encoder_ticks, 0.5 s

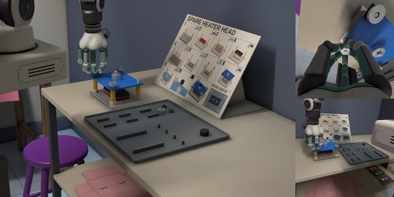R joints -31 44 101 0 35 154, 522 283 93, 0 0 -100, -54 -84 0, 20, tips 0 -18 146, 14 -13 146, 16 11 146, -9 14 146, -16 -1 146. Torso joints 780. Base. Camera -484 -1125 645, 63 69 -36, 74 -67 1
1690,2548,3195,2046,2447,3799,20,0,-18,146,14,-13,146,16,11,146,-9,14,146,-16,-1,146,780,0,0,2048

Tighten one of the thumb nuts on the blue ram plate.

1691,2548,3193,2046,2448,3411,27,0,-23,146,20,-13,146,18,16,146,-12,18,146,-21,-4,145,780,0,0,2048
